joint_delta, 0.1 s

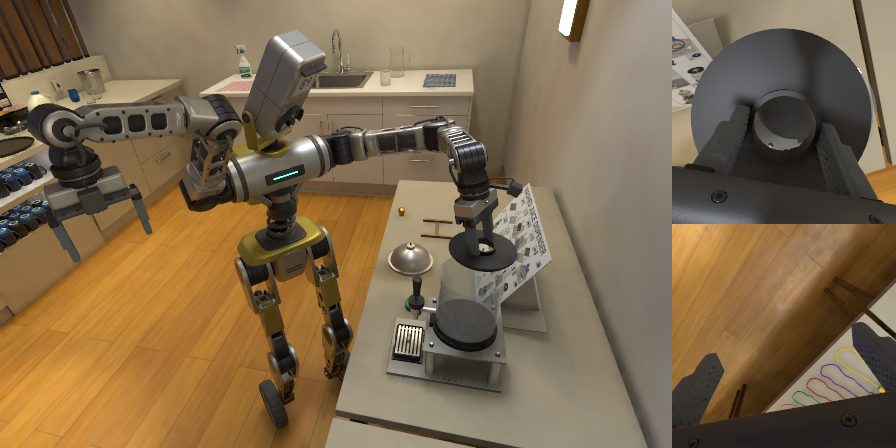R joints 142 -13 97 80 41 103 105, 345 -429 562, 0 0 -100, -10 100 0, 110. L joints 103 44 -90 79 -94 91 49, 565 284 369, 25 7 -97, 27 -96 0, 58. Torso joints 467. Base. Camera 1056 -349 941, -74 39 -55, 51 86 -8

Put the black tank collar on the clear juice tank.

L498501500502499497501490 B500500500
